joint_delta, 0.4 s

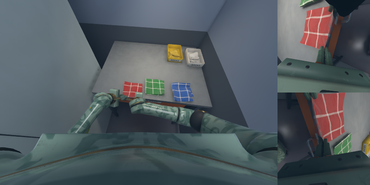R joints 33 10 -79 91 22 -97 26, 414 1 822, 62 -3 -78, 78 -11 62, 4. L joints 2 19 -26 104 35 -62 -58, 430 124 823, 55 -35 -76, -78 10 -61, 3. Torso joints 414. Base. Head 0 60. Camera 108 0 1434, 50 0 -87, 0 -100 0

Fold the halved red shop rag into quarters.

R500500500499500501500515 L499501500501500499501515 B500500500
